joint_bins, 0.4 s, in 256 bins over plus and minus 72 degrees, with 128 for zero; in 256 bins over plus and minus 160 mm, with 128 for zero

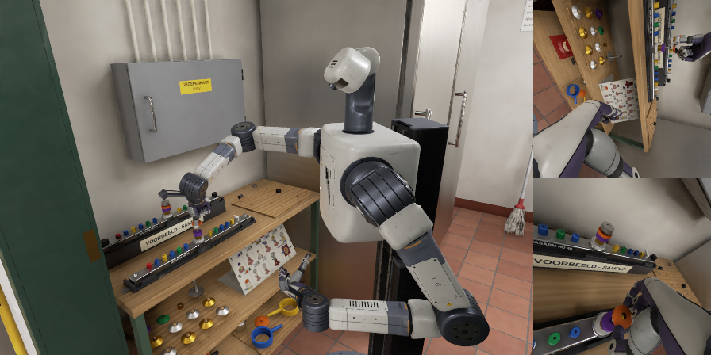R joints 91 37 -108 97 -113 103 -36, 550 -264 103, 0 0 -100, 12 -99 0, 18, tips 17 23 107, 17 69 108, 7 44 67, -10 41 59, -21 41 54. L joints -36 7 -14 122 77 -64 45, 215 -46 53, -29 -92 26, -64 38 66, 96, tips 15 12 123, 21 -106 124, 4 -106 125, -13 -107 122, -28 -104 102. Torso joints 691. Base. Camera 330 808 662, -4 -94 -34, -100 6 -4

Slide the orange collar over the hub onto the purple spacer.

126 127 127 127 127 126 128 10 128 128 128 128 128 128 128 128 128 128 128 128 128 128 128 128 128 128 128 128 128 128 255 128 128 128 128 128 128 128 128 128 128 128 128 128 128 128 128 128 128 128
